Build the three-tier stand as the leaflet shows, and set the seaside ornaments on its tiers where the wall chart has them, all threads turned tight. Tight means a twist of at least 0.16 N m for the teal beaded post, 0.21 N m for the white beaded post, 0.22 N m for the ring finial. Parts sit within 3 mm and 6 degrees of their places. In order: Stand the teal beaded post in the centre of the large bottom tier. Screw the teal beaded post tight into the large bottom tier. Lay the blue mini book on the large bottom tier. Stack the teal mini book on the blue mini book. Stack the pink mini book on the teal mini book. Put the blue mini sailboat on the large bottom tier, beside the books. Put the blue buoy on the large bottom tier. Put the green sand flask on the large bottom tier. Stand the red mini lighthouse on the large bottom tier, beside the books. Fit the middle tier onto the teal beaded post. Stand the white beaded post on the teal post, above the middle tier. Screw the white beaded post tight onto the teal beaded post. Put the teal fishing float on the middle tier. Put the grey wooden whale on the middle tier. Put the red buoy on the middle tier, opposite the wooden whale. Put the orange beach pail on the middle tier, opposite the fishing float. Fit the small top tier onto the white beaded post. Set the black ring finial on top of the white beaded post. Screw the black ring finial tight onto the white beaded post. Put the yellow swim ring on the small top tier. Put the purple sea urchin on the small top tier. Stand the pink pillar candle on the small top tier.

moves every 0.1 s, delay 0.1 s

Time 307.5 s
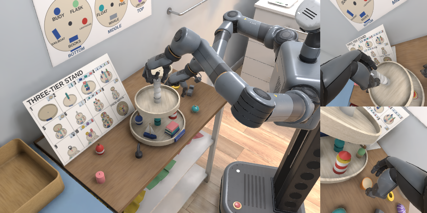C543 R518729518500600500402500520048t517514624i526579625m506580624r487540567e589674592 L496681482500600501599500488025t517475624i525434625m506434625r487459566e561638396

Li500504500m500500499
Lt500496499i500501500m500502499
Lt501483496i500505498m500507497r500500498
Lt502475493i499509497m500511496r500500497
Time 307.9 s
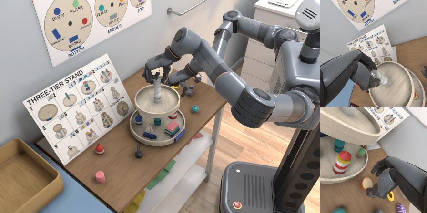C543 R518729518500600500402500520048t517514624i526579625m506580624r487540567e589674592 L495681482500600501599500488023t517475623i525435625m506435624r487459566e561638396

Lt502478494
Lt502478494i499510497m500511496r500500497
L500500500500508500500t502478493r500500497
L500501500500519500500m500512496
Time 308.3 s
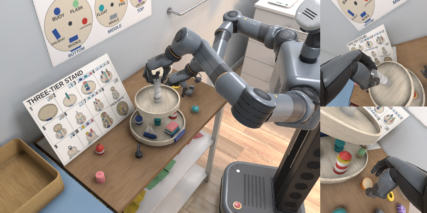C543 R518729518500600500402500520048t517514624i526579625m506580624r487540567e589674592 L496681482500600501598500479021t518473623i525436624m506435624r487459561e562639395

L500501500500526500500t502476492i499511496r500500497
L500501500500527500500t501473491i499513496m500513495e505503490
L500501500500527500500t499471489i499515495m500513494r500499497
R500500502 L500501501500527500500t496471489
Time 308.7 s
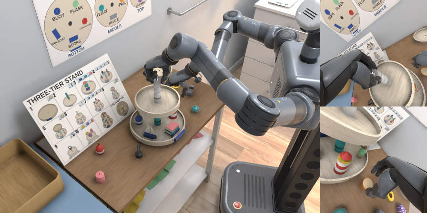C543 R518729518500600500402500520048t517514624i526579625m506580624r487540567e589673592 L496681482500600501585501447020t523472623i525435624m506436624r487459559e564641391

L500501501500520500500r500499498
R500500500 Lt494472489m500514494r500499499
hold
R499500499
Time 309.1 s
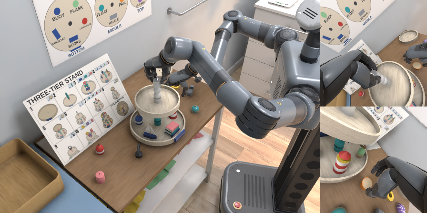C543 R518729518500600500402500520048t517514624i526579625m506580624r487540567e589673593 L496681483500600501575501433018t522471623i525438624m506435624r486458557e563642390

Lt497476492i499510497m500514495
L498500498500497500500t497488497i500504499m500506498
L498499498500491499500t500500499i500499500m500501500
L498499498500491499500t500501500m500499500
Lt500501500i500499500m500499500
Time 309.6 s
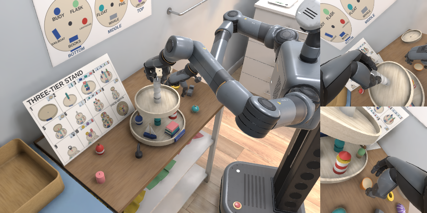C543 R518729518500600500402500520048t517514624i526579625m506580624r487540567e589673592 L496680483501600501580500440022t523474623i525437624m506434625r486458557e563641391

Lt500501500i500498500m500498500
L500500499t499502500i500496500m500496500
Lt497506500i501491500m500493500r500501504
Lt495507500i501491501r500502506
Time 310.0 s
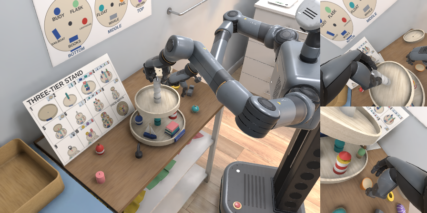C543 R518729518500600500402500520048t517514624i526579625m506580624r487540567e589673592 L496680482501600501581500441030t522477623i525432624m506430625r487458558e563641391

Lt496504500i501494501r500502507
Lt497501500i500498500r500501505
R502492507 L500491500r500500504
R503481517e513485511 L501479501t499500500m500499500e500498502
